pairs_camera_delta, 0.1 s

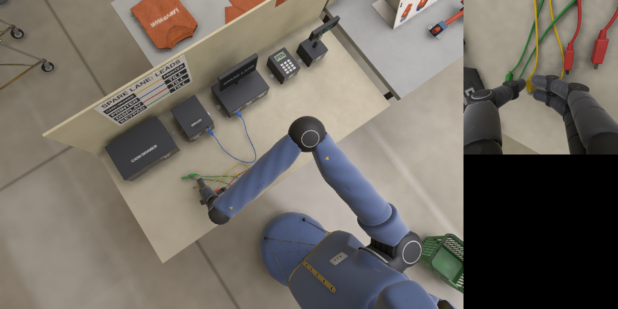R -142 183 1294, -31 -13 94, 41 88 25, 12, tips 0 -40 177, 15 -8 164, -15 -4 167. Base. Camera 1339, 1 -17 -99

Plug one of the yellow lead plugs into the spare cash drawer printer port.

position x=-5 y=+1 z=+1 rotation rx=+0.0 ry=-0.1 rz=+0.0 grip=+1 thumb thumb_x=+0 thumb_y=+0 thumb_z=+0 index index_x=+0 index_y=+0 index_z=+0 middle middle_x=+0 middle_y=+0 middle_z=+0 | base forward=+0 left=+0 turn_left=+0.0
